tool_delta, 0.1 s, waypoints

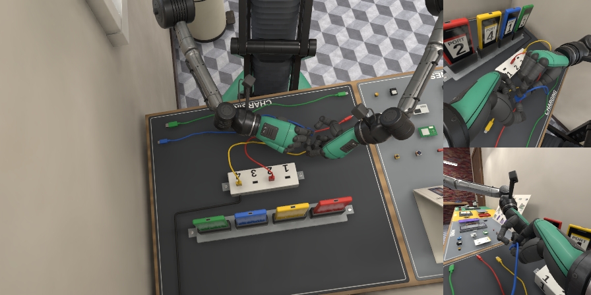R 135 894 374, 73 66 20, 60 -47 -65, 0, tips 14 36 124, 16 55 126, 6 45 63, -10 43 56, -22 42 51. L 147 913 379, -53 56 64, 51 -39 77, 16, tips 17 -25 106, 17 -68 108, 6 -43 73, -10 -42 62, -22 -39 57. Base. Camera 1021, -9 93 35, 100 10 0

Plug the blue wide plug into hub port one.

R500501501t502511496i502488496m500500500r500500500l501499501 L500502485500500500499t500500501i500500500m500500501r500500502l501500501 B500500500
